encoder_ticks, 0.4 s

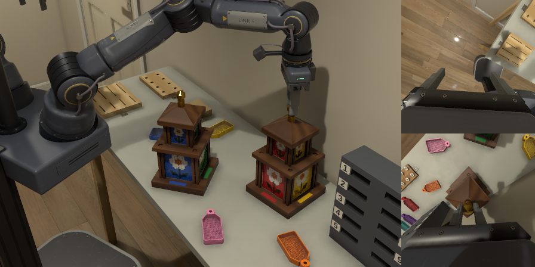R joints 29 53 -93 51 61 95 146, 313 -705 278, 0 0 -100, 80 60 0, 25. L joints 6 8 -10 94 -19 74 -12, 401 382 334, 0 0 -100, 0 -100 0, 110. Torso joints 581. Base. Camera -635 -1119 885, 67 49 -56, 57 -82 -4
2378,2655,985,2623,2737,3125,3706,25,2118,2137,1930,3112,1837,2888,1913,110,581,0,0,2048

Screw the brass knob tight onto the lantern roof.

2378,2658,983,2626,2739,3125,3635,40,2118,2138,1930,3114,1837,2885,1913,110,583,0,0,2048
